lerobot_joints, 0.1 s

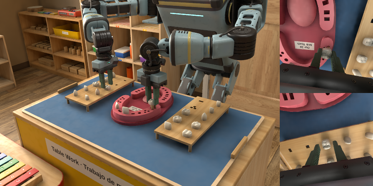R joints 122 41 -105 101 -91 77 -30, 518 -207 74, 0 0 -100, 100 0 0, 38. L joints 112 20 -88 83 82 -88 57, 555 77 85, 0 1 -100, 12 99 1, 26. Torso joints 362. Base. Camera 1343 658 586, -70 -57 -43, -62 79 -5
{"right_j1.pos": 122.4, "right_j2.pos": 41.1, "right_j3.pos": -105.0, "right_j4.pos": 101.0, "right_j5.pos": -91.0, "right_j6.pos": 76.5, "right_j7.pos": -30.4, "right_grip.pos": 34, "left_j1.pos": 112.1, "left_j2.pos": 19.9, "left_j3.pos": -88.4, "left_j4.pos": 83.4, "left_j5.pos": 82.3, "left_j6.pos": -88.3, "left_j7.pos": 56.6, "left_grip.pos": 24, "t1.pos": 362.0, "forward.pos": 0.0, "left.pos": 0.0, "turn_left.pos": 0.0}

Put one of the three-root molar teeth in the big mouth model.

{"right_j1.pos": 121.4, "right_j2.pos": 40.9, "right_j3.pos": -105.3, "right_j4.pos": 100.6, "right_j5.pos": -92.0, "right_j6.pos": 75.6, "right_j7.pos": -30.3, "right_grip.pos": 34, "left_j1.pos": 110.6, "left_j2.pos": 19.7, "left_j3.pos": -89.0, "left_j4.pos": 82.9, "left_j5.pos": 80.9, "left_j6.pos": -86.9, "left_j7.pos": 56.3, "left_grip.pos": 16, "t1.pos": 362.0, "forward.pos": -0.1, "left.pos": 0.0, "turn_left.pos": 0.0}
